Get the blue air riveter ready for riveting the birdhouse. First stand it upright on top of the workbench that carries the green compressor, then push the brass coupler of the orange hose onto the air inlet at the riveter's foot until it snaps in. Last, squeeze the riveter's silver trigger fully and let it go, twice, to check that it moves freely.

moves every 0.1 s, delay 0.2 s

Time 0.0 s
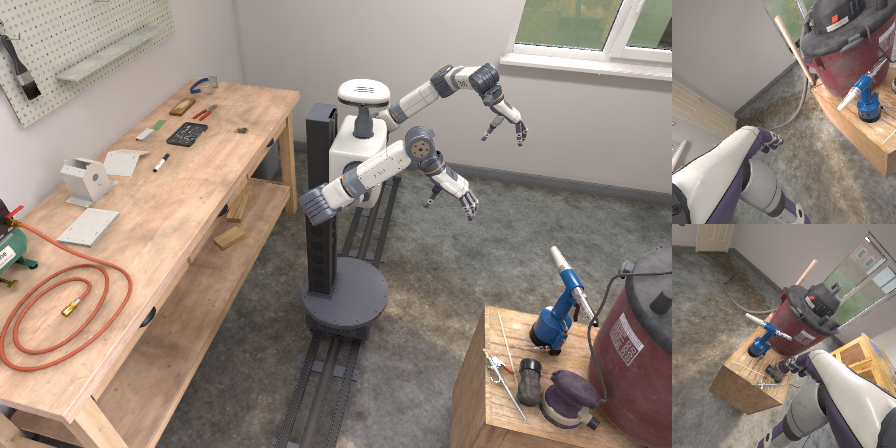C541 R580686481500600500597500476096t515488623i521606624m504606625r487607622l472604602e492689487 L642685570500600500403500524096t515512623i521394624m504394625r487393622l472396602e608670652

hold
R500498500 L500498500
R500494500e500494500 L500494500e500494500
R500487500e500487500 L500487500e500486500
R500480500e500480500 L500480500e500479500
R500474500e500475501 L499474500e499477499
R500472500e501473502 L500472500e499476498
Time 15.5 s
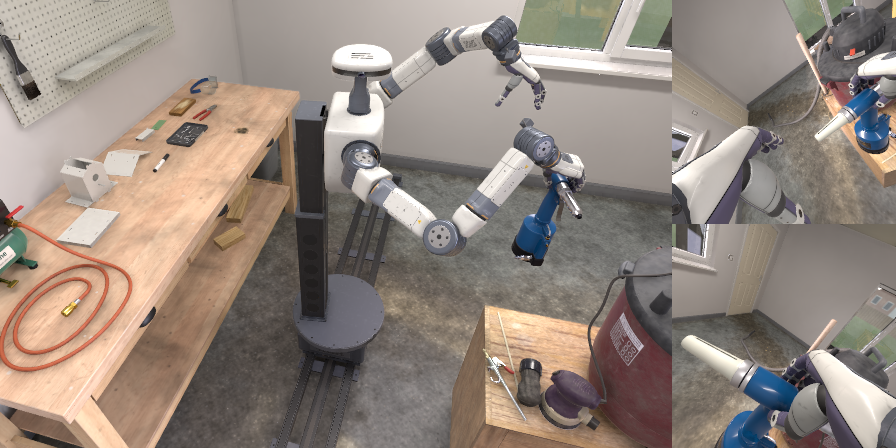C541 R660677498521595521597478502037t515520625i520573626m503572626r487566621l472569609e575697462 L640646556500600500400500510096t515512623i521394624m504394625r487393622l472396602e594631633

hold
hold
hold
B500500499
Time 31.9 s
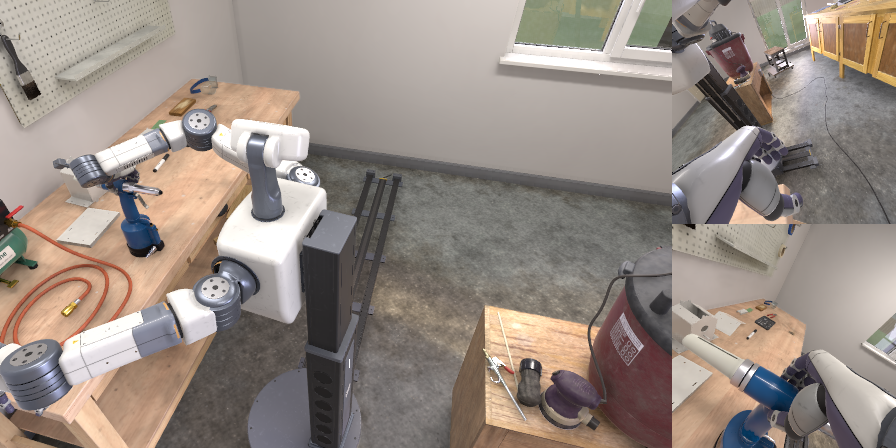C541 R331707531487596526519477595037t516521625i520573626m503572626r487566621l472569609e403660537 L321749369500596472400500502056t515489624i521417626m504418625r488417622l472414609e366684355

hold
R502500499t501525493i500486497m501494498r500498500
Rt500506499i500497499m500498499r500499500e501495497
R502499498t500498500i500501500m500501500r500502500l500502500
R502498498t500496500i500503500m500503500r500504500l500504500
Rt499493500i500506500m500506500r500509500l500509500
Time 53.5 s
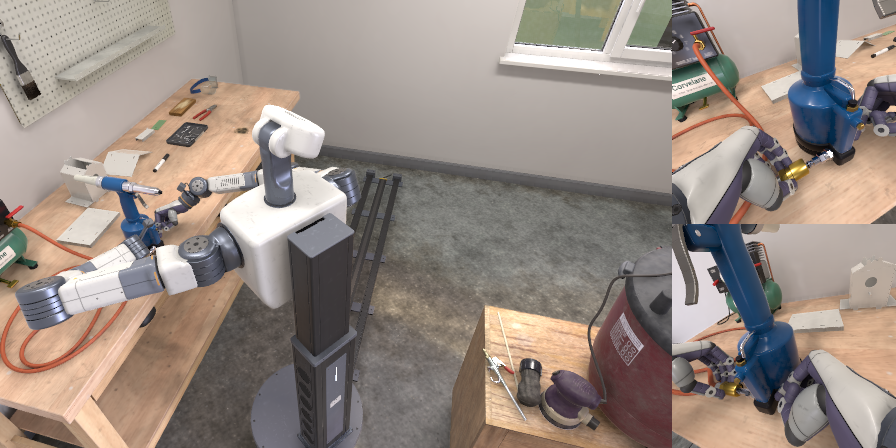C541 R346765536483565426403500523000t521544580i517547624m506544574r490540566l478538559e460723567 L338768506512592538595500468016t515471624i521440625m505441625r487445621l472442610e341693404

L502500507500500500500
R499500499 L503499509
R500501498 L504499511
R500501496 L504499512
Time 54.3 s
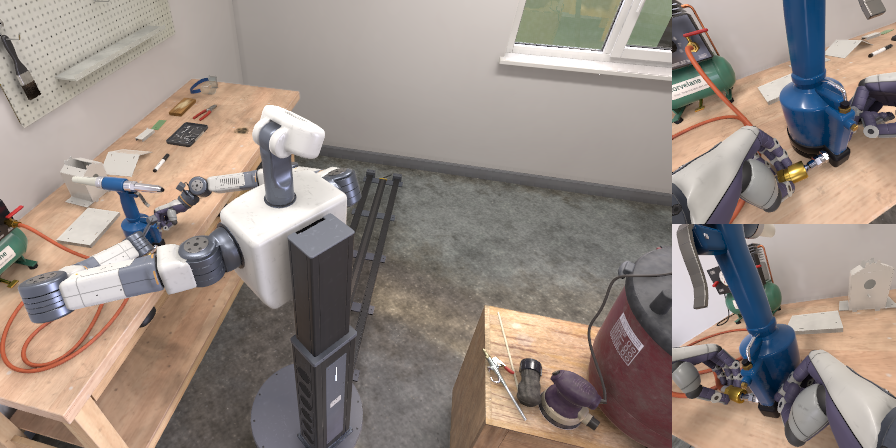C541 R346764536482565426403500524000t521544580i518545624m506544574r490540566l478538559e460722567 L339768510512592537595500468015t511471624i521441624m505440625r487443622l472442610e340693409

R499504487i499504501 L505500514t508464485m500510496
R498504486 L506500516
R498504485 L506500517e496498515
R498504484t500501500i499504501 L506501516
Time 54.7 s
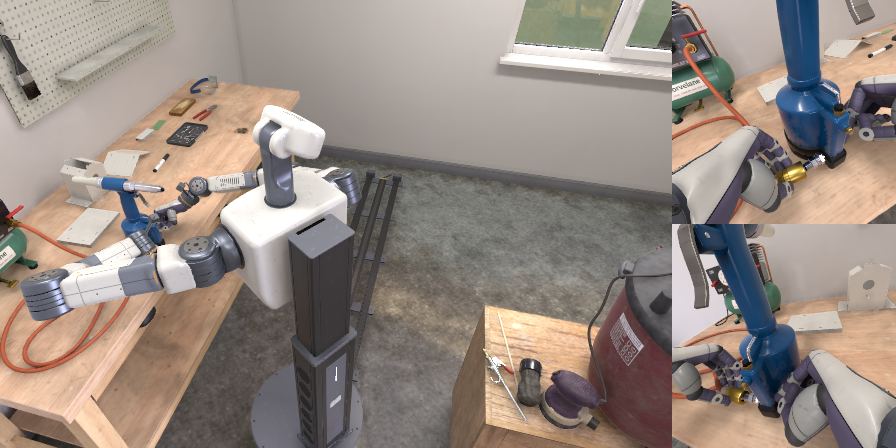C541 R346764536481565427403500525000t521543581i518545623m506544574r490540566l478538559e460722567 L339767511512592536595500469015t506471623i520441624m505440625r487443622l472442610e339694411

L505501516t514462485i500517494m500513496l501503500
R498504483 L505501516
Ri499505502
Lt516461484i499517493m501513494l501503499
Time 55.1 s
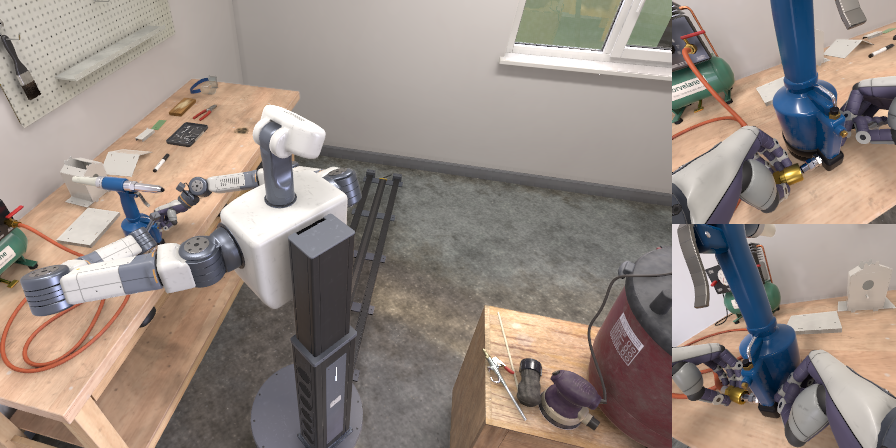C541 R346764536481566427403500525000t521543581i518544623m506544574r490540566l478538559e460722567 L339767512511593536595500470015t502472623i521442624m504441626r487443622l471443610e339693413

Ri499507502
Ri499509502
hold
R497504483
L507502514502501499500
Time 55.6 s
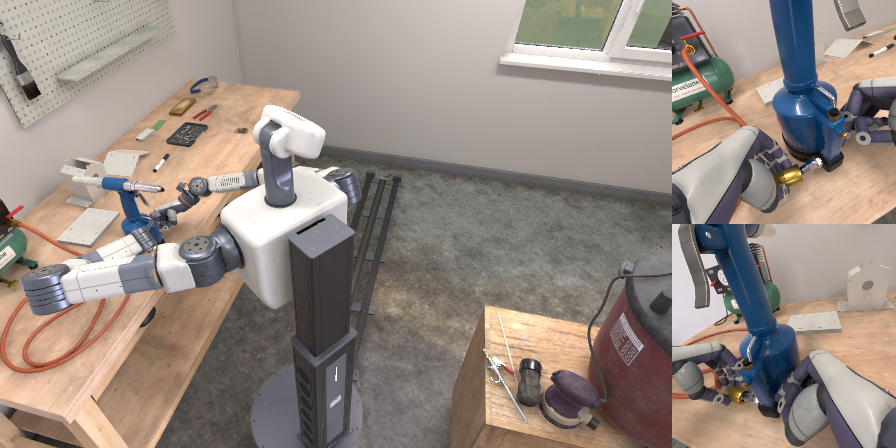C541 R346764536481566427403500525000t521544580i518545623m506544574r490540566l478538559e460722567 L339767512511593536595500470015t502472623i519443624m504442625r487443622l470443610e339693413

Ri498509503 L507502514502499499500
R497504482 L507502514502497499500
Ri498510503 L508502514503496500500t517460484i501517493m501513495l503504499
Ri498511503 L508502514503496500500
Ri498512503 L508502514502496499500
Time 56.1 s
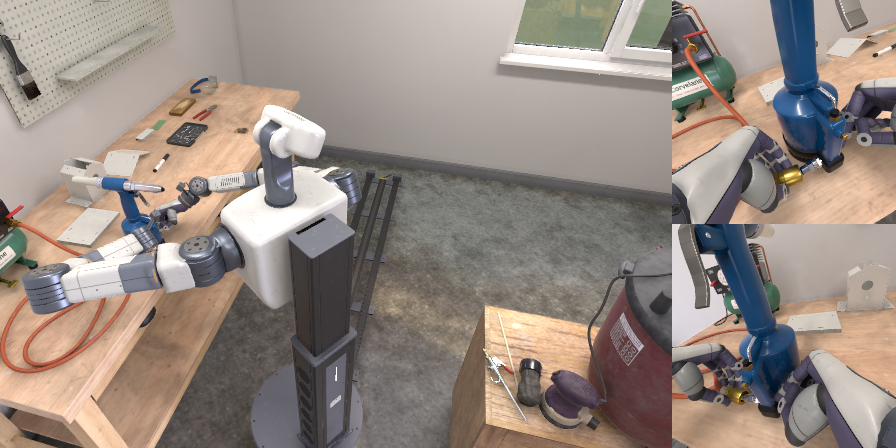C541 R346764536481566427403500525000t521544580i518545624m506544574r490540566l478538559e460722567 L340767513510593536597500474014t501472623i519443624m504442625r487443622l470443610e339693414

L508501514502496499500
L508502514502496499500
R496504480i498512503 L507502512502497500500
hold
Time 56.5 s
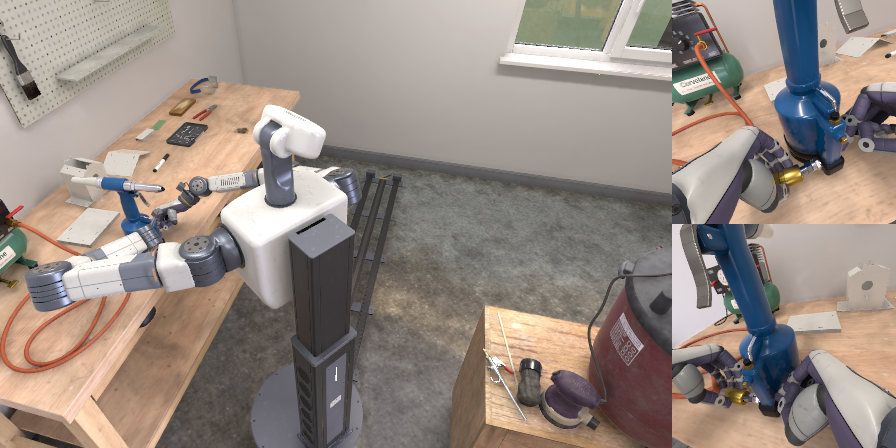C541 R346764536481566427403500525000t521544580i517546624m506544574r490540566l478538559e460722567 L340767513506593537599500483014t502472623i521443624m503442626r487443622l470443610e338694417

Ri498513503
hold
hold
Ri498514503 L504503508502501499500
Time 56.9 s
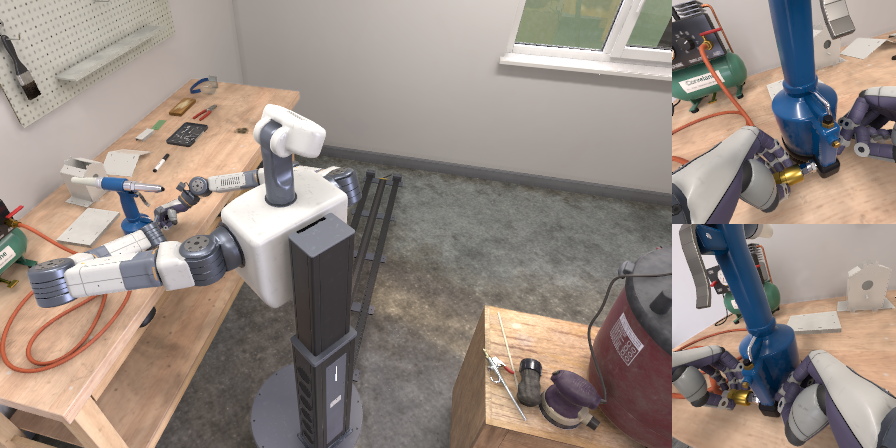C541 R346764536481565427403500525000t521544580i517546624m506544574r490540566l478538559e460722567 L341767515505593537599501485014t503472623i521442625m503442626r487444622l471444610e338695419

L505503510
L505502511
Ri498515503 L505502512501500499500
L506502513
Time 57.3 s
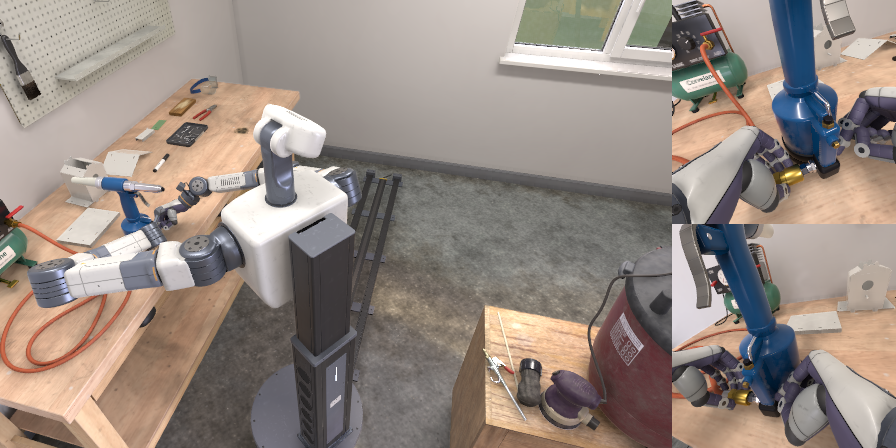C541 R346764536481566427403500525000t521544580i517546624m506544574r490540566l478538559e460722567 L341767515505593538599501485014t503472623i521442625m503442626r487443622l471444610e338695419

Ri498516503 L506502514
Ri498516503
hold
Ri498516503
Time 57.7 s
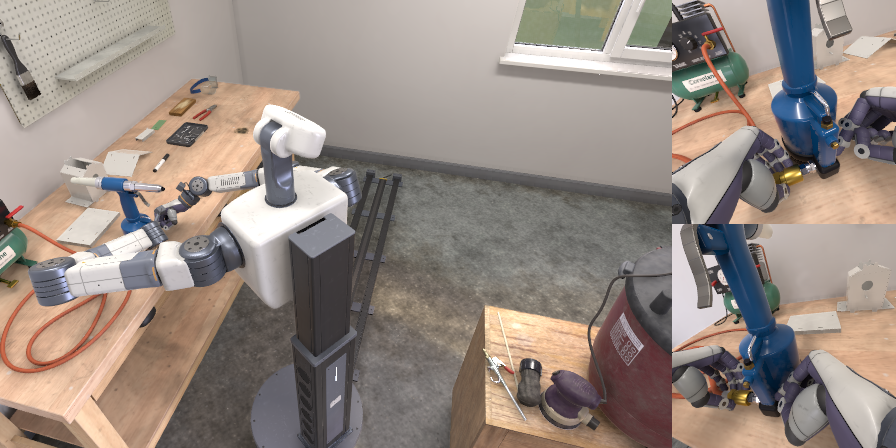C541 R346764536481566427403500525000t521544580i517547624m506544574r490540566l478538559e460722567 L341767515504593537599501487014t502472623i521443625m503442626r487443622l471444610e338695421

hold
R496505480 L505503513503502499500
hold
hold
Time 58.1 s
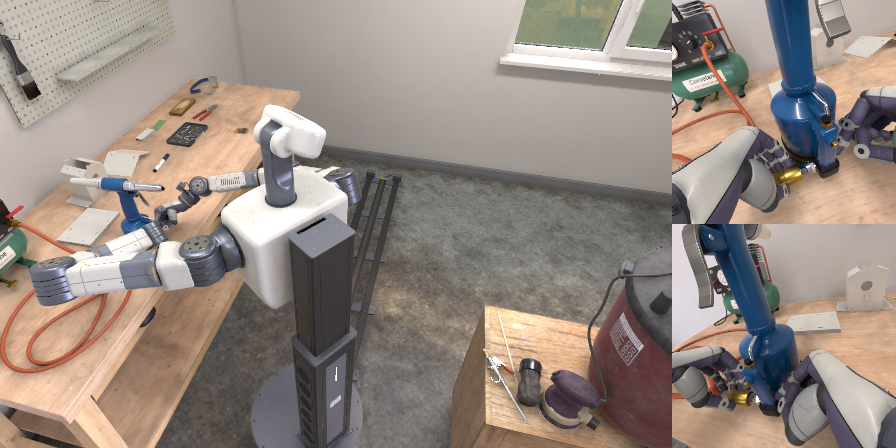C541 R346764537481566427403500525000t521544580i517548624m506544574r490540566l478538559e460722567 L341767515504593537599501487014t502472623i521442625m503442626r487444622l471444610e338695421

hold
hold
hold
hold
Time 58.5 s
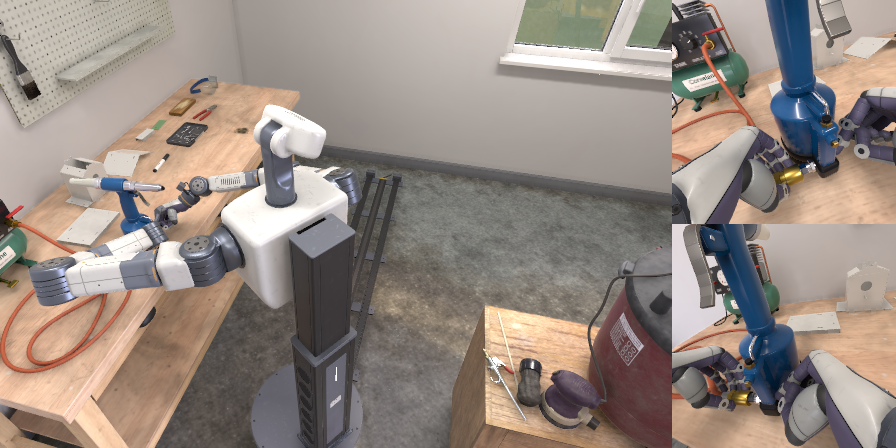C541 R346764537481566427403500525000t521544580i517549625m506544574r490540566l478538559e460722567 L341767515504593537599501487015t503472623i521442625m503442626r487444621l471445610e338695421

hold
hold
L505503513
L505503514
L505503515
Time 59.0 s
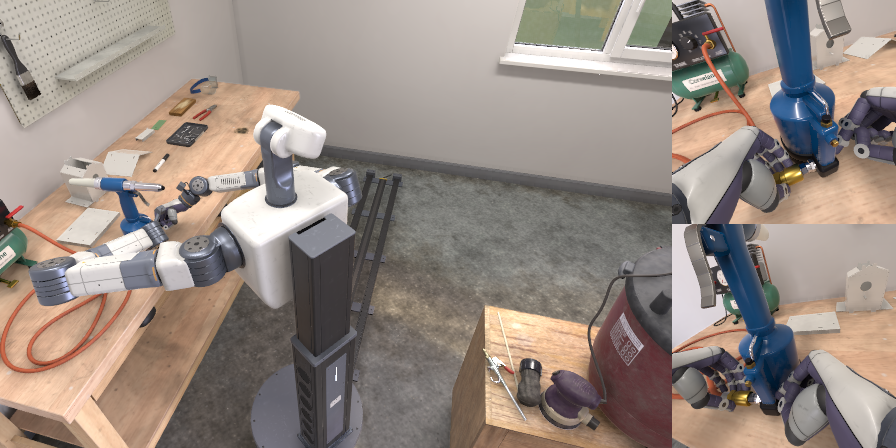C541 R346764537481566427403500525000t521544580i517549625m506544574r490540566l478538559e460722567 L341767515504593537599501487015t503472623i521442625m503442626r487444621l471445609e338695421

hold
L505503515
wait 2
R497505482 L504503512
R497505485 L503502509502504499500
R498505489 L501503506502505499500
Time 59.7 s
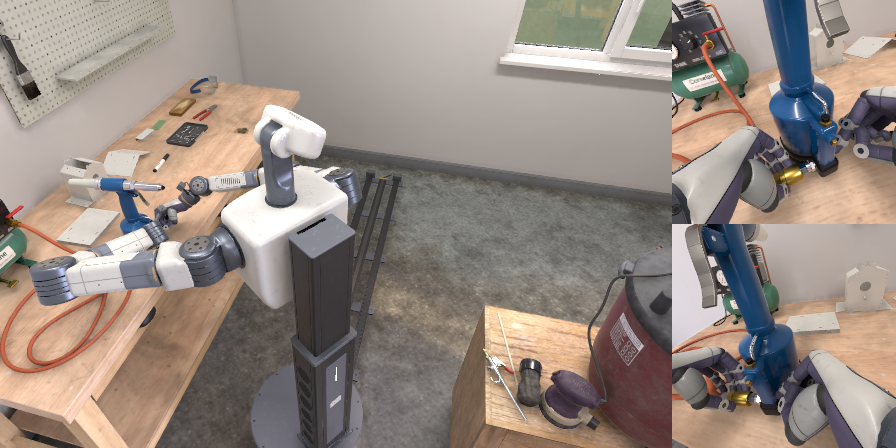C541 R346764537481566427403500525000t521544580i517550625m506544574r490540566l478538559e460722567 L341767515504593537599501487015t503472623i521442625m503442626r487444621l471445609e338695421

R498505492 L500503503502505499500
R499505496 L499503500502505499500
R500504500 L498503497501504499500
R500502503 L498503496
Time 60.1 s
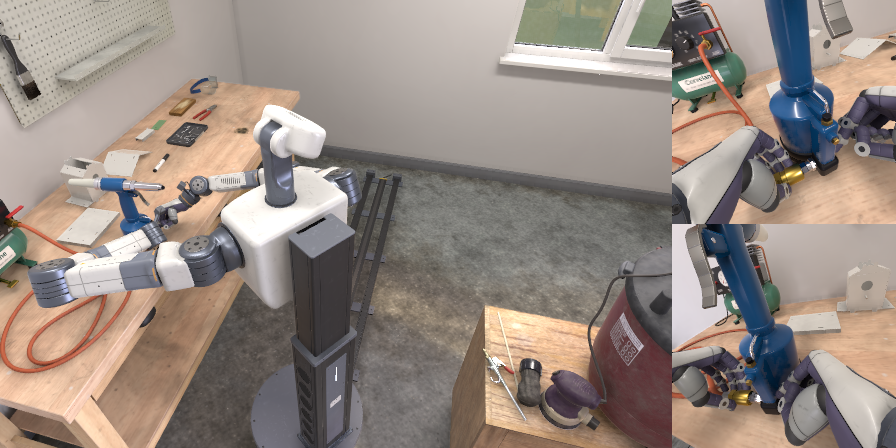C541 R346764537482565426403500524000t521544580i517551626m506544574r490540566l478538559e460722567 L341767515507592538598500483015t506472624i522442625m504442626r487445621l473447609e338695418

R501499506 L498503496
R502493510i499509501 L498503495500501500500
R503488514i501494498 L498502493
R503485517i501490498 L498502492t511459483i498520492m501514494l500501500
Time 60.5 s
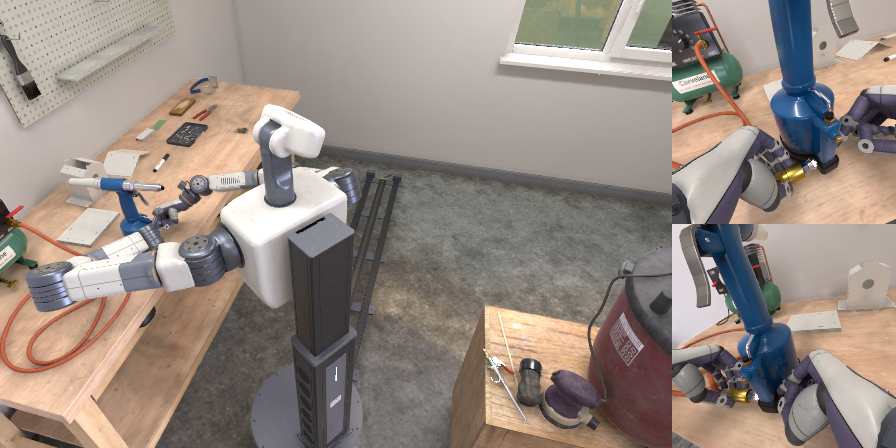C541 R347763539483565426403500523000t521544580i516558627m506544574r490540566l478538559e460722567 L341767514508592539598500480015t508472624i522442625m504442626r487445621l473447609e338695416

R503485517i501491498e504489508 L498503492
R503489511 Le500497498
Lt511459482i496521491m500515493
hold
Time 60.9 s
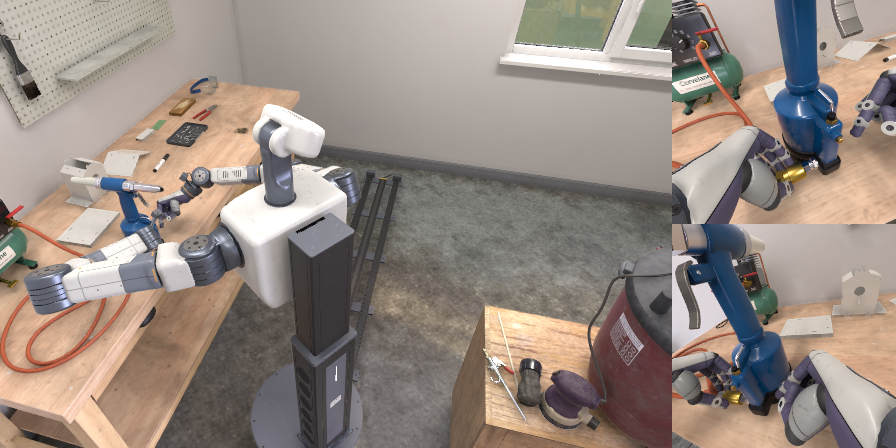C541 R348758545483565426403500523000t521544580i517549625m506544574r490540566l478538559e462719570 L340767513508592539598500480015t509471624i524441626m505442627r487445621l474446609e339694414

hold
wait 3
R499501499
hold
hold
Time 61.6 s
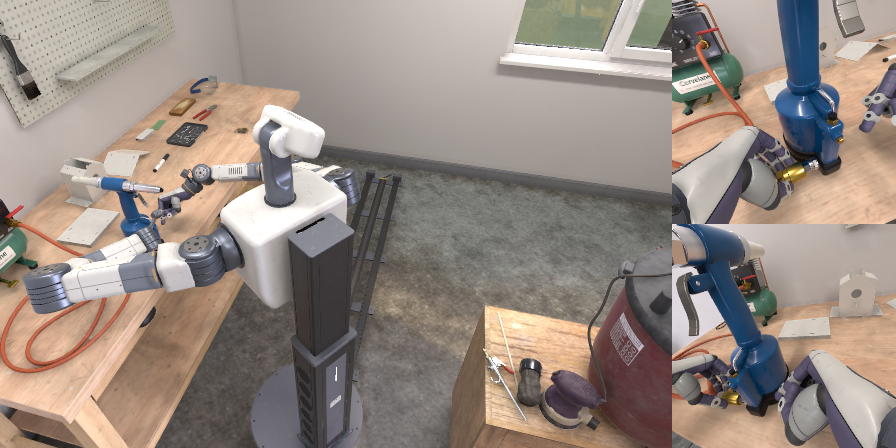C541 R348758545483565426403500523000t521544580i517547624m506544574r490540566l478538559e462719570 L340767513508592539598500479015t509471624i523441626m505441627r487444621l474446609e339694414

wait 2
Rt500500507i499509502
Rt498492529i497528505
Rt496468542i497541503
Rt495451535i499549498l501500500
